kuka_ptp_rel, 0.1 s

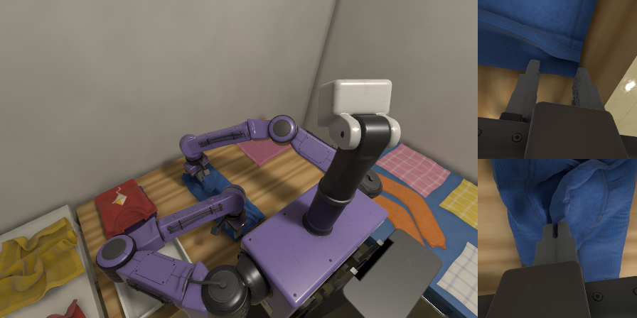R joints 107 -9 56 56 -32 -88 71, 561 52 69, 3 -9 -100, 18 -98 9, 3. L joints 81 40 88 139 -64 -110 49, 283 76 48, -1 0 -100, -100 -8 1, 38. Torso joints 643. Base. Camera -39 302 865, 54 -42 -73, -60 -80 1

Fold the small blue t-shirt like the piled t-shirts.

R: PTP_REL {A1 -0.74, A2 -1.86, A3 -0.67, A4 -1.92, A5 0.02, A6 -0.75, A7 0.51}
R: GRIP(5.7)
L: PTP_REL {A1 0.01, A2 -0.05, A3 -0.01, A4 -0.04, A5 0.02, A6 -0.01, A7 0.01}
